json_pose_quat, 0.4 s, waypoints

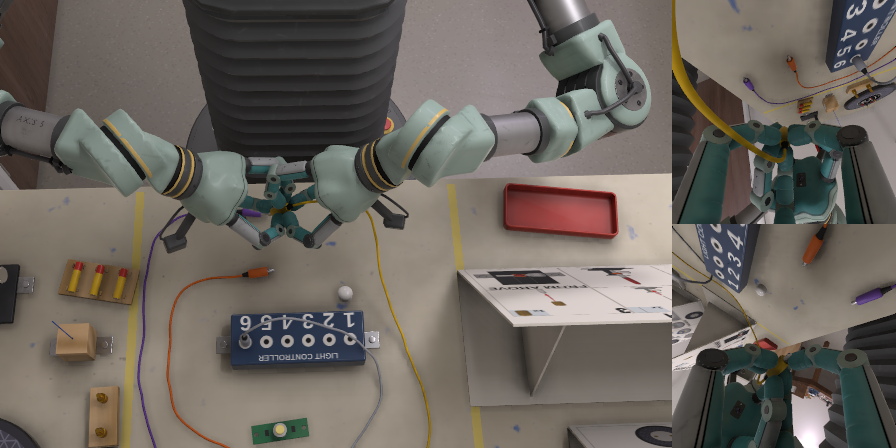R 436 -23 127, -1 71 -71, -99 -10 -9, 12, tips 0 -16 132, 12 7 131, -11 6 131. L 440 -21 137, 1 -70 -71, 98 13 -12, 11, tips 0 13 132, 12 -6 132, -13 -6 132. Base. Camera 840 8 1055, -38 4 -92, 3 100 3
{"right": {"position": [0.436, -0.023, 0.127], "rotation": [0.285, -0.696, 0.607, 0.256], "gripper": 0.012, "thumb": [0.000, -0.016, 0.132], "index": [0.012, 0.007, 0.131], "middle": [-0.011, 0.006, 0.131]}, "left": {"position": [0.440, -0.021, 0.137], "rotation": [0.248, 0.592, 0.710, -0.289], "gripper": 0.011, "thumb": [0.000, 0.013, 0.132], "index": [0.012, -0.006, 0.132], "middle": [-0.013, -0.006, 0.132]}, "base": [0.000, 0.000, 0.000]}

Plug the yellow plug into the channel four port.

{"right": {"position": [0.437, -0.023, 0.127], "rotation": [0.284, -0.696, 0.608, 0.256], "gripper": 0.000, "thumb": [0.000, -0.010, 0.129], "index": [0.011, 0.004, 0.130], "middle": [-0.012, 0.003, 0.131]}, "left": {"position": [0.440, -0.021, 0.138], "rotation": [0.248, 0.592, 0.710, -0.288], "gripper": 0.000, "thumb": [0.000, 0.008, 0.128], "index": [0.002, -0.001, 0.126], "middle": [-0.003, -0.002, 0.127]}}
